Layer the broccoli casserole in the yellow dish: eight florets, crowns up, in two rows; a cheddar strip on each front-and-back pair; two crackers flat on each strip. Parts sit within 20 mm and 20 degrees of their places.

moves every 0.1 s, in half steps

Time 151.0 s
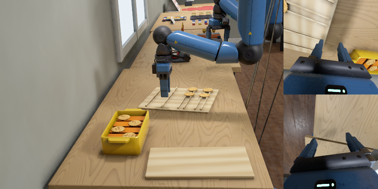C519 R592604727493599510406496466094e642578664 L519622595500600499481499402048e594579572

L558518585503502499500
L558518585
L560516585
L558514585
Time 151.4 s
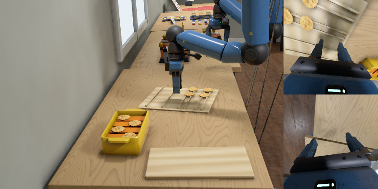C519 R592604727493599510406496466094e642578664 L532626614500600500481499402048e597579569

L555512582500502500500
L549508573
L536504556
L523502537503500499500
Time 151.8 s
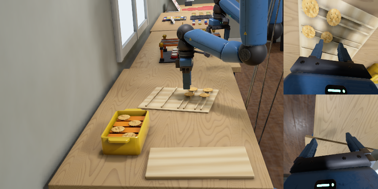C519 R592604727493599510406496466094e642578664 L543627629499600499480499402048e595579569

L513502519
hold
hold
hold
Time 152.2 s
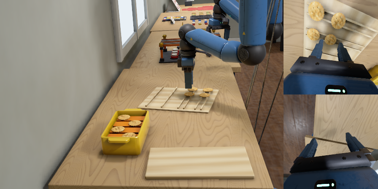C519 R592604727493599510406496466094e642578664 L544628631500600500480500402048e594579570

L499498502500500500505
hold
L500500500
hold
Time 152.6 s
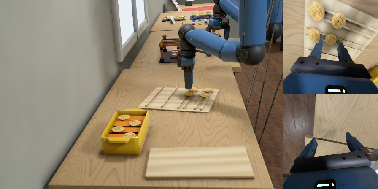C519 R592604727493599510406496466094e642578664 L544627631500600500480500402053e594579570

hold
hold
L500510500
L500528500
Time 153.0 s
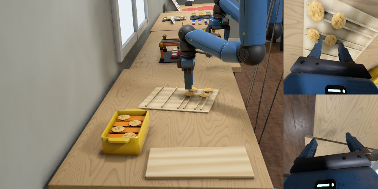C519 R592604727493599510406496466094e642578664 L544629631500600500480500402053e594579570

L500536500
L500534500
L500526500
L500516500
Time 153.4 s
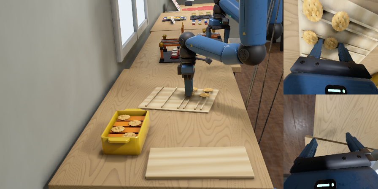C519 R592604727493599510406496466094e642578664 L544636631500600500480500402053e595579570

L500508500
L500504500
hold
hold
L500500500500500500497
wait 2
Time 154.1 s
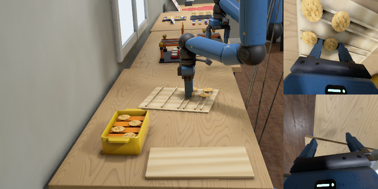C519 R592604727493599510406496466094e642578664 L544637631500600500480500402053e594579569

L500498500
hold
L500500500500500500497
hold
